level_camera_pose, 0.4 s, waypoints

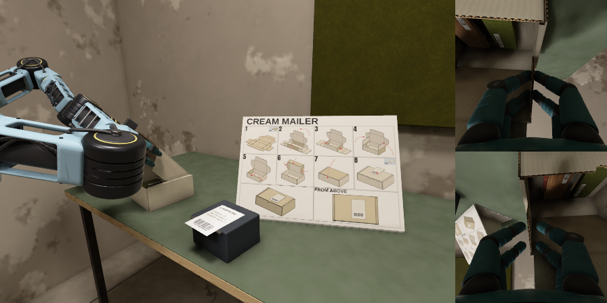R -234 208 755, 55 68 48, -64 -3 77, 16, tips 19 -16 131, 19 16 131, -19 16 131, -19 -16 131. L -365 230 935, 55 68 49, -69 4 73, 0, tips 18 8 130, 19 -4 130, -19 -6 131, -19 6 130. Base. Camera 374, -1 26 97, 100 4 0
R441552439555568548436497577016t500500500i500500500m500500500r500500500 L409558484555568549431504573000t500500500i500500500m500500500r500500500 B500500500

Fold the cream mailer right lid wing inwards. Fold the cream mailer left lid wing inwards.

R440550438555568548436498577016t500499500 L409558484555568548431504572000t500479488i500531476m500534475r500464472
